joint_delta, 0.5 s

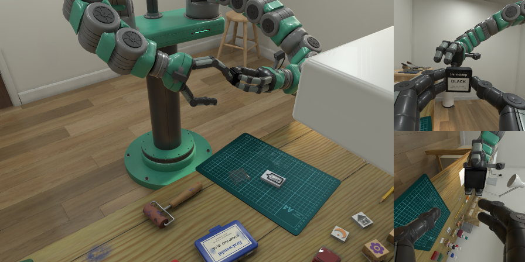R joints 24 20 -1 15 66 26 -124, 802 -203 188, 32 83 -46, 4 48 88, 58, tips 0 -38 145, 12 37 147, -12 37 146. L joints -23 31 16 7 97 37 -27, 774 -124 184, -10 -96 25, -100 10 0, 34, tips 0 24 144, 12 -27 146, -12 -26 146. Camera 1387 -609 579, -69 41 -60, 51 86 -1

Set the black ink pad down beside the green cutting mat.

R479513537507541542457501t500500500i500501500 L500500500500500500500486t500470486i500523493m500525491
